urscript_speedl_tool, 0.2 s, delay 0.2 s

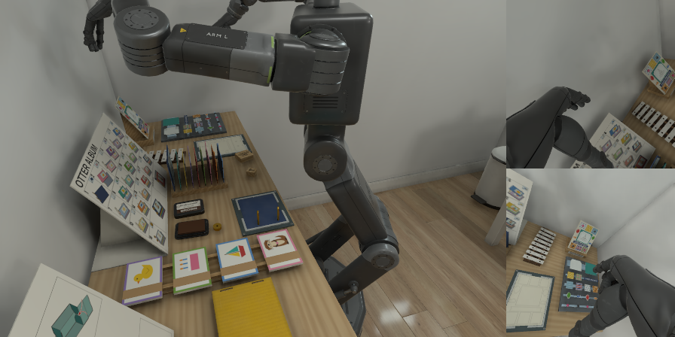R -131 244 1209, 0 100 0, -99 0 15, 71, tips 15 -12 123, 15 105 124, 6 43 75, -10 40 67, -22 38 61. L -393 151 903, 0 100 5, 98 1 -20, 96, tips 15 12 123, 21 -106 124, 4 -106 125, -13 -107 122, -28 -104 102. Base. Camera 1419, -3 54 84, 100 5 0

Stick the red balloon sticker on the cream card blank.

speedl(in_tool([-0.082, 0.072, 0.155, 0.00, 0.08, 0.42]), a=5) # right
rq_move(136) # right
set_thumb([0.001, 0.031, -0.017]) # right
set_index([0.000, -0.046, -0.045]) # right
set_middle([0.000, 0.000, 0.000]) # right
set_ring([0.000, 0.000, 0.000]) # right
set_little([0.000, 0.000, 0.000]) # right
speedl(in_tool([0.000, 0.000, 0.000, 0.00, 0.00, 0.00]), a=5) # left
rq_move(0) # left
set_thumb([0.000, 0.000, 0.000]) # left
set_index([0.000, 0.000, 0.000]) # left
set_middle([0.000, 0.000, 0.000]) # left
set_ring([0.000, 0.000, 0.000]) # left
set_little([0.000, 0.000, 0.000]) # left
set_base([0.000, 0.000, 0.00])
